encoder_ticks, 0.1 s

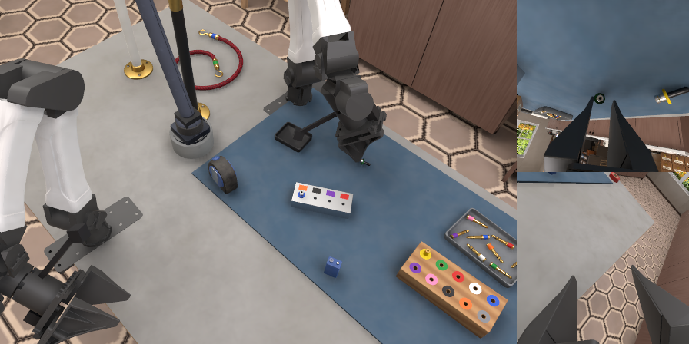R joints -59 -19 150 39 29 53, 282 -345 105, 79 39 -48, 61 -46 65, 75. L joints 24 -22 147 28 118 50, 298 249 24, 55 27 -79, -52 85 -7, 25. Camera 616 -337 811, -44 39 -81, 66 75 0
1379,1836,3756,2494,2376,2656,75,2323,1800,3723,2369,3392,2622,25

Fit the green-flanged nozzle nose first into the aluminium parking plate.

1379,1836,3756,2494,2376,2656,75,2321,1803,3726,2354,3389,2614,25
